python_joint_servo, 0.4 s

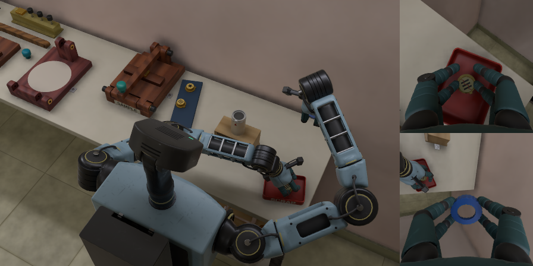R joints 112 51 -74 97 -92 103 -140, 524 -241 350, 46 -1 -89, 88 9 46, 36, tips 18 -26 131, 19 26 131, -19 28 131, -19 -28 131. L joints 69 -13 -83 73 -131 68 -55, 449 -239 34, 33 -40 -86, -78 -63 0, 22, tips 19 19 131, 19 -19 131, -19 -20 131, -19 21 131. Torso joints 614. Base. Camera -400 -366 1399, 53 29 -80, 47 -88 -1
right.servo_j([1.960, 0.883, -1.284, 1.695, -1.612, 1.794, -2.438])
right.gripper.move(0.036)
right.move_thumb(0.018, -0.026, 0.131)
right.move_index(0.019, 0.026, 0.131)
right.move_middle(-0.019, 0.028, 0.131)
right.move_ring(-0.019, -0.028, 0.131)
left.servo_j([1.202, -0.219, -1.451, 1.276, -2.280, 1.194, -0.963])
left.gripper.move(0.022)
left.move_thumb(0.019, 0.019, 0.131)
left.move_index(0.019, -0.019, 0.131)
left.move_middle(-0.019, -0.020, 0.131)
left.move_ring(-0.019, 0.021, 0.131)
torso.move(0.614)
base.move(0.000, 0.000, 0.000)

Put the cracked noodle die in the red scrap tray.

right.servo_j([1.961, 0.882, -1.284, 1.695, -1.612, 1.795, -2.437])
right.gripper.move(0.021)
right.move_thumb(0.018, -0.015, 0.128)
right.move_index(0.022, 0.007, 0.125)
right.move_middle(-0.016, 0.007, 0.125)
right.move_ring(-0.017, -0.007, 0.124)
left.servo_j([1.200, -0.218, -1.452, 1.276, -2.281, 1.193, -0.962])
left.gripper.move(0.045)
left.move_thumb(0.019, 0.031, 0.131)
left.move_index(0.019, -0.030, 0.131)
left.move_middle(-0.019, -0.023, 0.128)
left.move_ring(-0.019, 0.023, 0.129)
